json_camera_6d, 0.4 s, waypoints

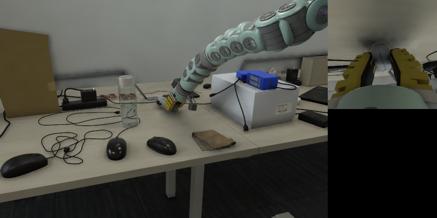R 40 -17 1205, -38 57 73, -80 20 -57, 25. Camera 437, 0 -94 -35
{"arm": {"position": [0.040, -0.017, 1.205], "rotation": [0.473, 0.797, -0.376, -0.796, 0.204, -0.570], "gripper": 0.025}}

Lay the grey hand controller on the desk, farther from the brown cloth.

{"arm": {"position": [0.045, -0.007, 1.200], "rotation": [0.471, 0.798, -0.376, -0.798, 0.205, -0.566], "gripper": 0.019}}
